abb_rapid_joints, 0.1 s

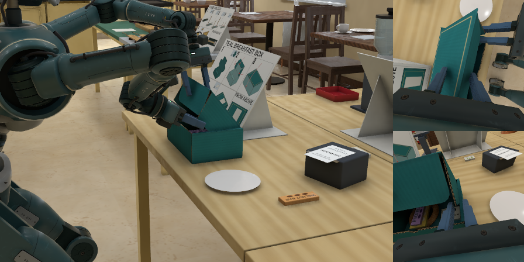R joints 108 31 -126 132 -159 83 119, 483 -116 117, 89 0 -46, 0 -100 1, 20. L joints 113 20 -109 82 -60 63 -37, 527 4 181, 10 -35 -93, -99 1 -11, 49. Torso joints 277. Base. Camera -20 -1419 543, 34 89 -31, 93 -36 0
T_ROB_R: MoveAbsJ [107.7,30.9,-126.1,132.1,-158.6,83.2,119.3], vmax, fine, tool0;
T_ROB_R: g_MoveTo 19.6;
T_ROB_L: MoveAbsJ [112.9,20.0,-109.0,81.5,-59.6,62.8,-37.4], vmax, fine, tool0;
T_ROB_L: g_MoveTo 49.3;
Set_torso [276.9];
Set_base [0.0,0.0,0.0];

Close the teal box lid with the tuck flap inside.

T_ROB_R: MoveAbsJ [110.1,33.7,-122.9,136.5,-150.1,82.8,116.8], vmax, fine, tool0;
T_ROB_R: g_MoveTo 29.6;
T_ROB_L: MoveAbsJ [113.3,20.4,-109.6,83.5,-60.9,61.3,-35.9], vmax, fine, tool0;
T_ROB_L: g_MoveTo 46.3;
Set_base [0.2,0.0,0.0];
